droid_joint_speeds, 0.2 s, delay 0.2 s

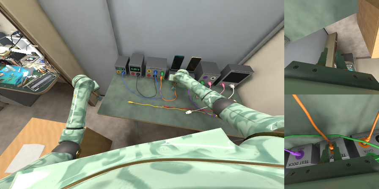R joints 35 32 -38 65 33 -58 61, 597 -381 47, 57 -20 -79, 33 94 0, 12. L joints 23 6 -14 95 26 -109 77, 530 254 126, 44 24 -87, -51 86 -1, 26. Torso joints 429. Base. Head -11 57. Camera 105 -13 654, 54 -10 -83, -19 -98 0

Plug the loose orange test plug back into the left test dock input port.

[0.09, -0.05, -0.02, -0.17, 0.02, 0.08, -0.10, 1.00, 0.01, 0.00, -0.01, -0.03, 0.00, 0.01, 0.00, 0.77, 0.000, 0.000, 0.000, 0.00, 0.00, 0.00]
